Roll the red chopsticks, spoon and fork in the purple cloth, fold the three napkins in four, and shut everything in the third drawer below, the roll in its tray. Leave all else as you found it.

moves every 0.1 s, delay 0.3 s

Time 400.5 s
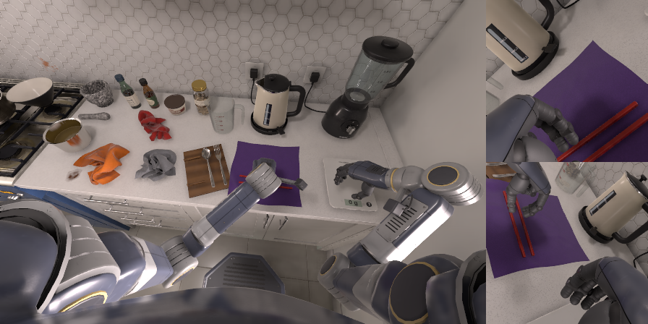C557 R579630308500600500444500583045t515517624i521577625m504577625r488578622l472580609e558628248 L520650327500600500479500402018t514469624i523437625m506437625r490460566l479461560e454628258 E506557

L470492509500516500500
L469497510500516500500i500499500m500499500
L469499509500516500500t500501500
L469499509500517500500i500499500m500499500
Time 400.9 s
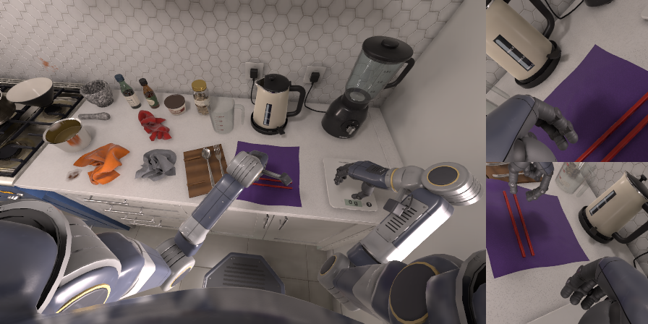C557 R579630308500600500444500583045t515517624i521577625m504577625r488578622l472580609e558628248 L511644330500600500464500407021t515471624i523435625m506435625r490460566l479461560e452629257 E506557

L469499510500517500500
L469499510500517500500t500501500
L469499510501517500500
L469499509501517500500t500501500i500499500m500499500
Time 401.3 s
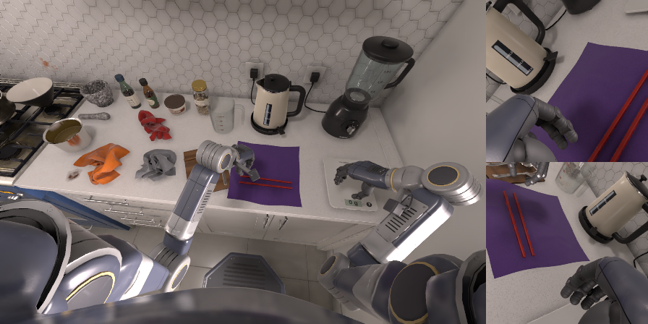C557 R579630308500600500444500583045t515517624i521577625m504577625r488578622l472580609e558628248 L498643335500600500442500418023t515472624i523434625m506434625r490460566l479461560e450629255 E506557

L469499509500517501500t500501500
L469499509500517501500
L471500509500516500500
L475502508500514500500
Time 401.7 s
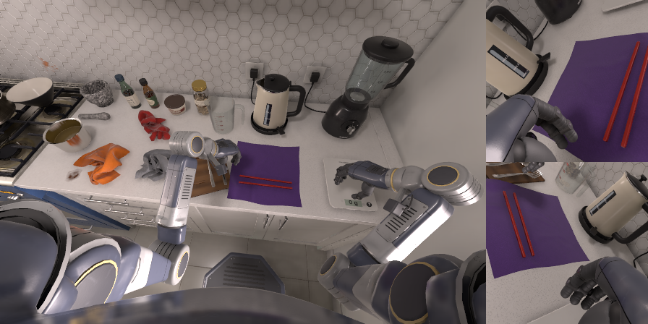C557 R579630308500600500444500583045t515517624i521577625m504577625r488578622l472580609e558628248 L484643339501600500424501435025t515473624i523433625m506433625r490460566l479461560e450629259 E506557

L479504506500512500500
L483506505500510500500
L486508504500508500500
L488508504500506501500
